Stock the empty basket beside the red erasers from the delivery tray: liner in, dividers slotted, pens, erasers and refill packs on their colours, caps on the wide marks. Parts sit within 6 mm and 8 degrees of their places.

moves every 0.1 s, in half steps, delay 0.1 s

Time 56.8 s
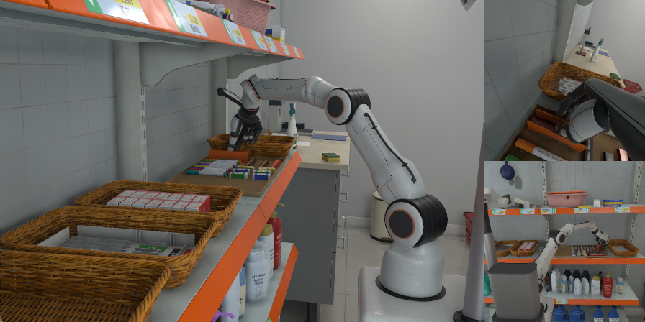C511 R492581699466594508523500597011t521550677i534583678m509582678r486557594l470555584e573528578

hold
Rm500500499
R503498499
Rt500505500i500495500m500495500
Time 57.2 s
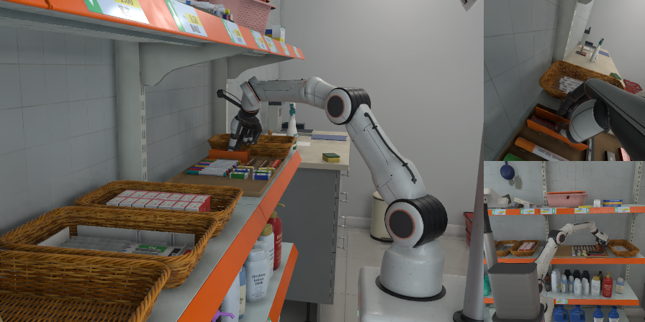C511 R492582699466594508523500597011t521550677i534583678m509582678r486557594l470555584e573527578

Rm500496501
Rt500505500i499495500m500496500
Rt500505500i499495500m500495500
Rt500505500i500495500
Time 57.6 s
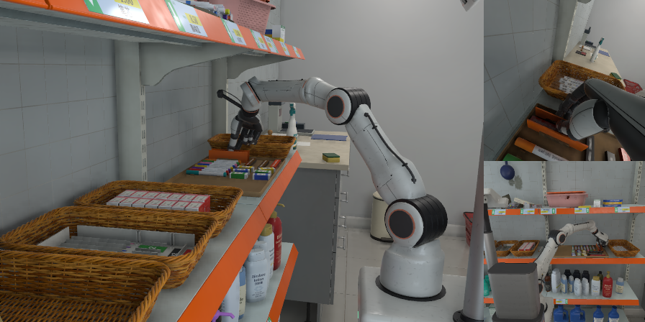C511 R492582699466594508523500597002t521555677i534578678m509578678r486557594l470555584e573528578

Rt501505498i500498499m500498499r500500499
Rt501511496i499497498m499496497r500500496l501501497
Rt502516494i498495497m499494496l501501496
Rt501514495i498494497r500500496
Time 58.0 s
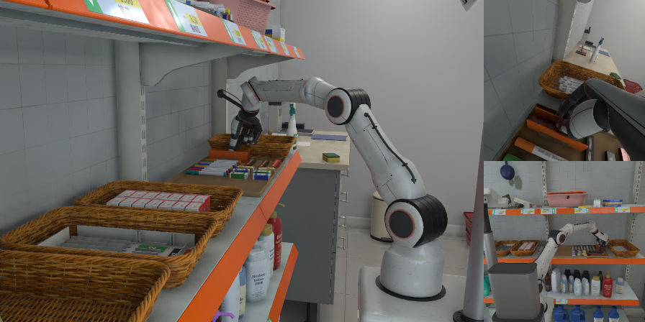C511 R492582699466594508523500597000t521557677i534577678m509577678r486557591l470556582e573528578

R501488496t502514495i498492497m500492496r500500496l501501496
R501472496r500500496
R500454489503498499500r500501496l501501497
R497442475507494498500r500501496l500501497
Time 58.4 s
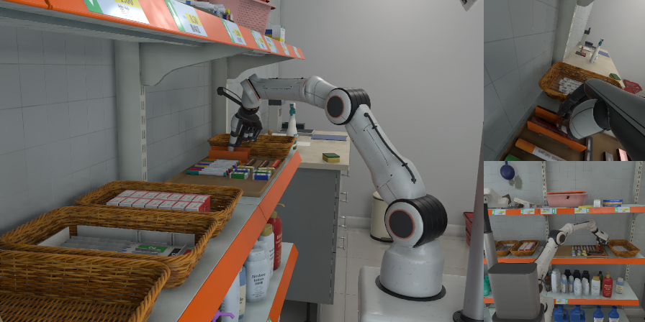C511 R492579699466594508522500597000t521557676i533577678m509577678r486557586l470557578e573528578

R490438453513488500500
R484436430518482503500t501514495r499501496l500501497
R476446410520478503500
R475460401519478505500r499501497l500501498
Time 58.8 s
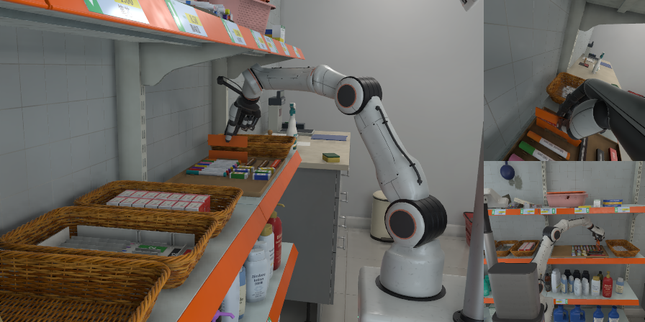C511 R488566688464592514512489599000t521557676i533577678m509577678r486559582l470558574e577520568

R475474396516478504500
R475480396511480504500r500502499l500501499
R473486396509480504500
R473490396506480502500
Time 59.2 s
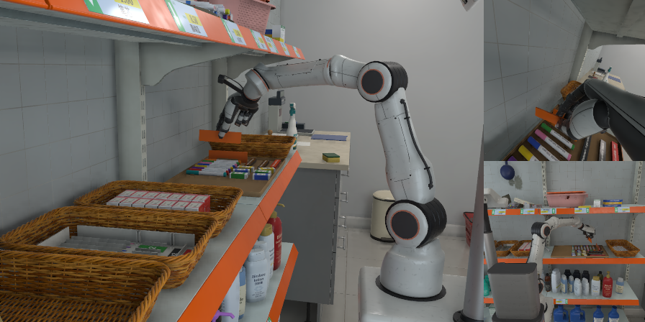C511 R482560666459589520497477597000t521557676i533577678m509577678r486560580l469560573e588510551

R473492396503482499500
R472494398501482498500
R472496398501482498500
R474496398499482497500
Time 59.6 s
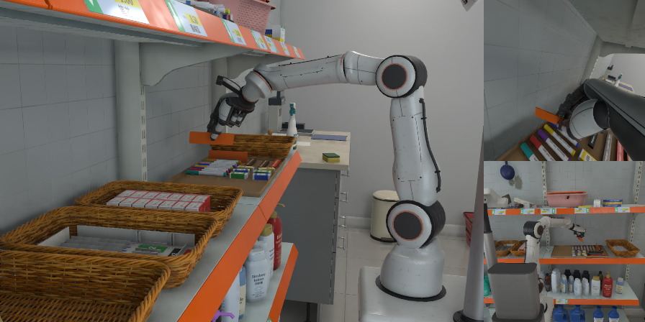C511 R476559643457588518484473595000t521557676i533577678m509577678r486560580l469560572e596507540

R474496394499482497500
R473496396501482496500
R473498396501480496500
R475498396501480498500
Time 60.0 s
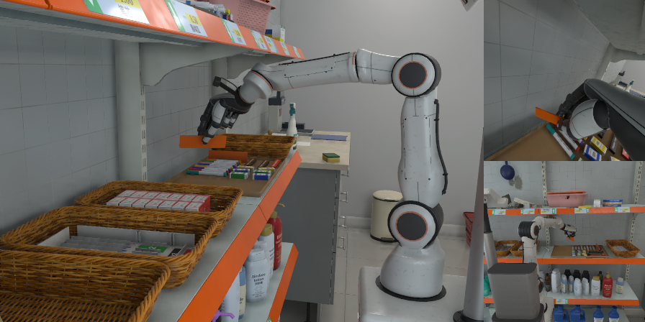C511 R470558620456589514471472591000t521557676i533577678m509577678r486560580l469560572e602505534

R475500396501482498500
R475498396501482496500
R473498396501480496500
R475498396501480498500
